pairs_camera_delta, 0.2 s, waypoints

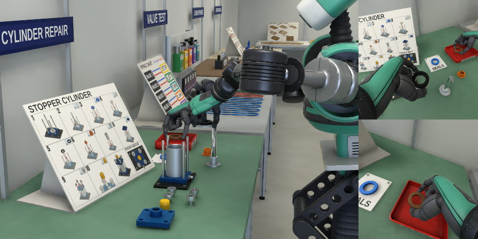R -15 60 1932, -8 98 -17, -98 -5 21, 28, tips 15 17 124, 15 76 125, 6 45 62, -10 43 56, -22 42 51. L 75 13 1602, 9 76 64, 98 5 -20, 28, tips 16 -17 124, 15 -76 125, 7 -45 63, -11 -43 56, -22 -42 51. Base. Camera 525, 0 -98 -22

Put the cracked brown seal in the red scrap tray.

R: position x=+0 y=+5 z=+1 grip=-15 thumb thumb_x=+0 thumb_y=+11 thumb_z=-2 index index_x=+1 index_y=-11 index_z=-2 middle middle_x=+0 middle_y=-1 middle_z=+1 ring ring_x=+0 ring_y=+0 ring_z=+0 little little_x=+0 little_y=+0 little_z=+0 | L: position x=+0 y=+0 z=+0 grip=-15 thumb thumb_x=+0 thumb_y=-11 thumb_z=-2 index index_x=+1 index_y=+12 index_z=-2 ring ring_x=+0 ring_y=+0 ring_z=+0 little little_x=+0 little_y=+0 little_z=+0 | base forward=+0 left=+0 turn_left=+0.0
